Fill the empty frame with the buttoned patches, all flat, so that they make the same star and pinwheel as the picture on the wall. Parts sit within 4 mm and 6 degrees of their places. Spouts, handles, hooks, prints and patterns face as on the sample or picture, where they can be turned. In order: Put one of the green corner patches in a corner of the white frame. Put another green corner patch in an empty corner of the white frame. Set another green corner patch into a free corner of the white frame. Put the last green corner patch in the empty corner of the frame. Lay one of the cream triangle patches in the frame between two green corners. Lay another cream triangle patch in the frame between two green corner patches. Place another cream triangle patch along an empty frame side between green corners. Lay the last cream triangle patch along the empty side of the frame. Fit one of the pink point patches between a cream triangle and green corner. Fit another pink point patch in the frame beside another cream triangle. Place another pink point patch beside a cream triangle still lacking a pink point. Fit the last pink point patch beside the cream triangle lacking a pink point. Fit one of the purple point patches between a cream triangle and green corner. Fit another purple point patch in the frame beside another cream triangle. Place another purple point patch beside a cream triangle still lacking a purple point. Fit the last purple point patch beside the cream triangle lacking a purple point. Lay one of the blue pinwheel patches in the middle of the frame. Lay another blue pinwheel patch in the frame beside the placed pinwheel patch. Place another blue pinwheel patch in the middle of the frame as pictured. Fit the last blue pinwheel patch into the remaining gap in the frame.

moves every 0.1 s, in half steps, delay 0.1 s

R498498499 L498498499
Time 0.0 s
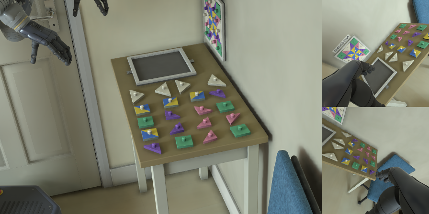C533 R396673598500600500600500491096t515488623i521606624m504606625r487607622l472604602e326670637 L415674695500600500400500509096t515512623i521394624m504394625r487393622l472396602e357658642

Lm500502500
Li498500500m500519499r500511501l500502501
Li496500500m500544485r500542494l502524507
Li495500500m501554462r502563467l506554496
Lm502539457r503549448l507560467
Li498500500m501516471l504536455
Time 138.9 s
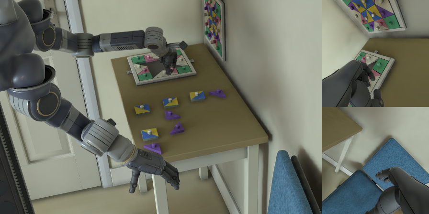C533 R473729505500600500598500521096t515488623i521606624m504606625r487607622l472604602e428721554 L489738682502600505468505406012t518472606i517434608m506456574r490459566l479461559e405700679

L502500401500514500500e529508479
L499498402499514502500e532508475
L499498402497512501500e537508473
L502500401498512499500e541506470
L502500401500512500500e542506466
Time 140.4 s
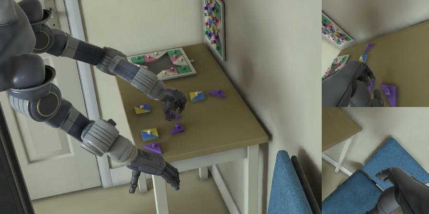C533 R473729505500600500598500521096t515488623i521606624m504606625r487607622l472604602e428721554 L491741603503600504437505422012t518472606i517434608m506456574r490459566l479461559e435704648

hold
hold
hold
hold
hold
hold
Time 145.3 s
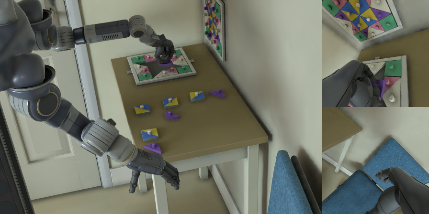C533 R473729505500600500598500521096t515488623i521606624m504606625r487607622l472604602e428721554 L483739709502600503431504427001t517466607i519444608m506456573r490460565l479461559e384694687

L492500599501502498500e505482508
L492510586e511488504
L495516568
L496520541
L496516518
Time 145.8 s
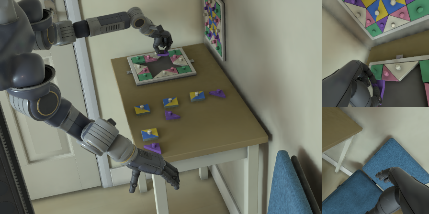C533 R473729505500600500598500521096t515488623i521606624m504606625r487607622l472604602e428721554 L482741734503600502431504428001t517466607i519444608m506456573r490460565l478461559e386690689

L497508503
hold
L499498497
hold
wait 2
L499496496
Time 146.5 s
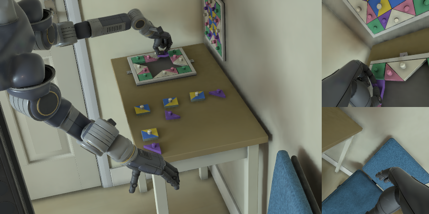C533 R473729505500600500598500521096t515488623i521606624m504606625r487607622l472604602e428721554 L481744736503600503431504428001t517466607i519444608m506456573r490460565l478461559e387691689

hold
hold
hold
L501504498502502501500
L501512498
L499514497500502500500
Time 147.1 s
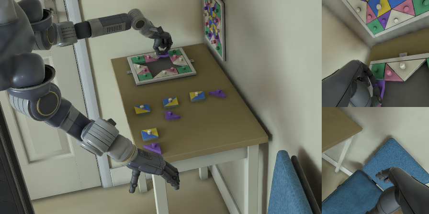C533 R473729505500600500598500521096t515488623i521606624m504606625r487607622l472604602e428721554 L482744736503600503430504428001t517466607i519444608m506456573r490460565l478461559e387691689

L499510502
L499506515
L498504523
L498504518
L500506506
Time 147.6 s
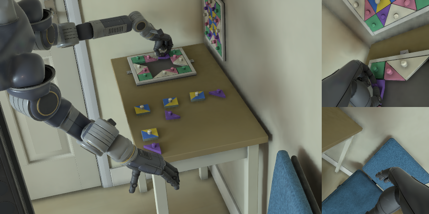C533 R473729505500600500598500521096t515488623i521606624m504606625r487607622l472604602e428721554 L482747739503600503430504429001t517466607i519444608m506456573r490460565l478461559e389692688

Li500500499
L499498497t500501500i500499500
Lt500503500i500498500
L499498497t500505502i499496501
Lt500505501i499495500
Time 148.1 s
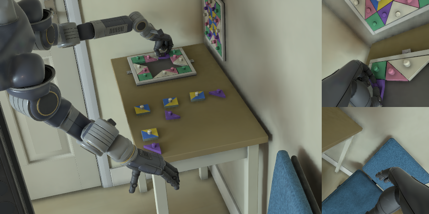C533 R473729505500600500598500521096t515488623i521606624m504606625r487607622l472604602e428721554 L482748740503600503430504429003t517467606i519443608m506456573r490460565l478461559e390692688

Lt500502500i499494500r500500501
Lt500500499m500500501
L499492497t500500499i499496500
L499482496i500498500
L504470489500502500500t500501500
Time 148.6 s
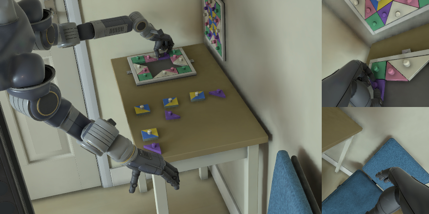C533 R473729505500600500598500521096t515488623i521606624m504606625r487607622l472604602e428721554 L482748740503600503430504429011t517471607i517435608m506456574r490460566l478461559e390692688

L513458475500508500500e499482508
L524456456500514500500e501480509
L537468433500520500500e509490503
L548484415500524500500e518500498
L553494406500526500500e525504494
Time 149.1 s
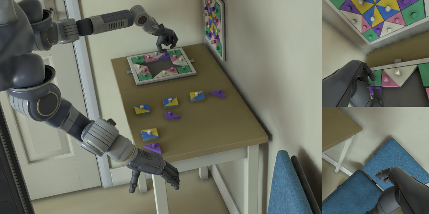C533 R473729505500600500598500521096t515488623i521606624m504606625r487607622l472604602e428721554 L487739731503600503423504436012t517472607i518434608m506456574r490460566l478461559e390688690

L553498404500526500500e531504492
L553498404500526500500e535502491
L553498406500524500500e539502491
L553498404500524500500e545500488
L553496404500524500500e547498487
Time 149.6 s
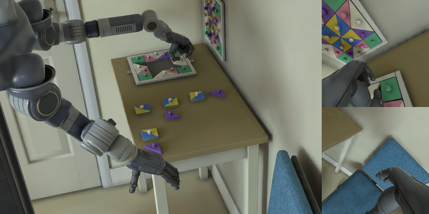C533 R473729505500600500598500521096t515488623i521606624m504606625r487607622l472604602e428721554 L502739706504600502410504457012t517472607i518434608m506456574r490460566l478461559e398689688

L553496404498526499500e550498484
L555498405498526499500e552498480
L555498407501524498500e555496477
L553498406501524498500e556496473
L553498404500524500500e560494469
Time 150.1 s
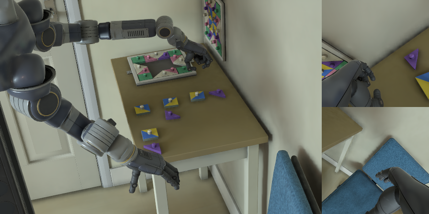C533 R473729505500600500598500521096t515488623i521606624m504606625r487607622l472604602e428721554 L518739680504600501402504479012t517472607i518434608m506456574r490460566l478461559e412688683

L552502408500524500500e560494464
L547510417501524498500e557500461
L537518433501520498500e545504463
L523522455500514500500
L510518478498508499500
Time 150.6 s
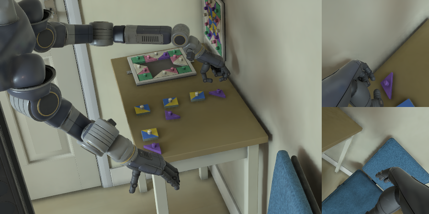C533 R473729505500600500598500521096t515488623i521606624m504606625r487607622l472604602e428721554 L531741657504600500400504501012t517472607i518434608m506456574r490460566l478461559e426687674

hold
L498502499
L498498499
hold
L498502499
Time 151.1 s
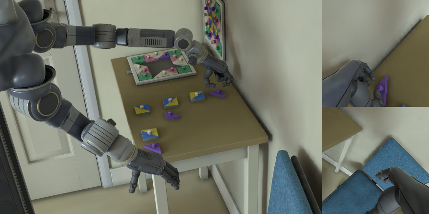C533 R473729505500600500598500521096t515488623i521606624m504606625r487607622l472604602e428721554 L533744654504600499400504504012t517472607i518434608m506456574r490460566l479461559e428689672

L498514499
L498524499
L498524499
L496520499t500495500i500505500
L497512497
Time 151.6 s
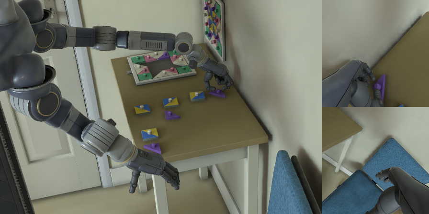C533 R473729505500600500598500521096t515488623i521606624m504606625r487607622l472604602e428721554 L533748654504600499400504504012t517472607i518434608m506456574r490460566l479461559e428691671

L498504499i500506500
L498500499t500498500i500504500
Lt500502499i500501499
Lt500502499i500501498m500500499r500500499l500500499
Lt500499499i500503498m500500497r500500498l500500498
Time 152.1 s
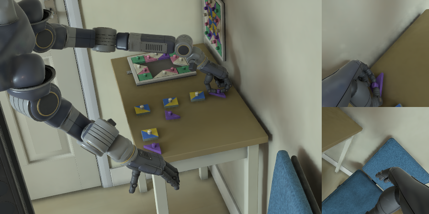C533 R473729505500600500598500521096t515488623i521606624m504606625r487607622l472604602e428721554 L533750654504600499400504504005t517468606i518441608m506456574r490460566l479461559e428692670

Lr500500497
L498498499i500502500m500500498l501500498
Lm500500498r500499498
Li500502500
hold
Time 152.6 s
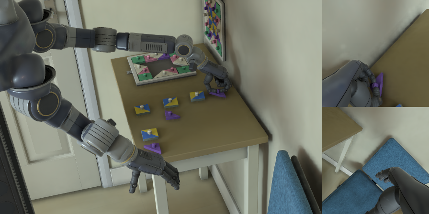C533 R473729505500600500598500521096t515488623i521606624m504606625r487607622l472604602e428721554 L533750654504600499400504504003t517467606i518442607m506456570r490460562l479461556e428692670

hold
L496494499
L496484501
L492470505t500499500
L485456512
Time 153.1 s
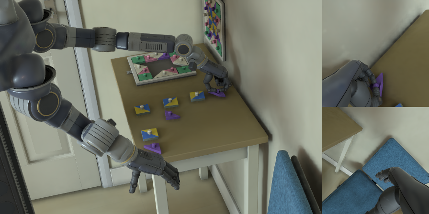C533 R473729505500600500598500521096t515488623i521606624m504606625r487607622l472604602e428721554 L533749655504600499400504504002t517467606i519444607m506456569r490459562l479461556e428691671

L466454528e471482534
L446458549t500499500i500501500
L432472565
L426490569500500500500i500502500
L424498570e425510532
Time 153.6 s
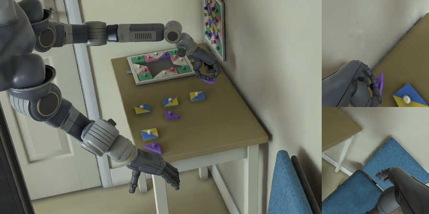C533 R473729505500600500598500521096t515488623i521606624m504606625r487607622l472604602e428721554 L522739665505600500400505504001t517466606i519444608m506456569r490459562l479461556e416689680

L424498570t500499500e426506529
L424498570m500500501
L424500570r500500501
L423498572m500500502l500500501
L424498570499498502500r500500502e438504507
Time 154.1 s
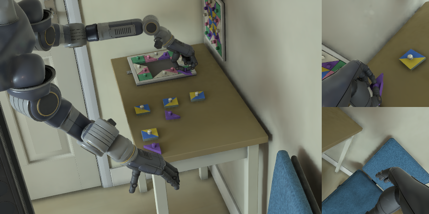C533 R473729505500600500598500521096t515488623i521606624m504606625r487607622l472604602e428721554 L501739685505600500400505504001t517466606i519444608m507456570r490459562l479461556e395692687

L424498570l500500501e439500506
L424498570t501500500m500500501l500500501e440500502
L426498571i500501500e448502498
L426498571m500500501r500501501e453502496
L424500570m500500501l500500501e457502495
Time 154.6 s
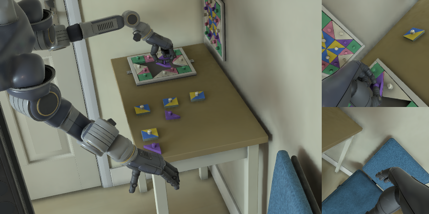C533 R473729505500600500598500521096t515488623i521606624m504606625r487607622l472604602e428721554 L481739705505600500400505503001t518466606i519444608m507457572r490459564l479461558e378694688

L424502568t499500500e462500495
L433508561500498500500e470502494
L445516552m500500501e481504495
L464520534
L482518515
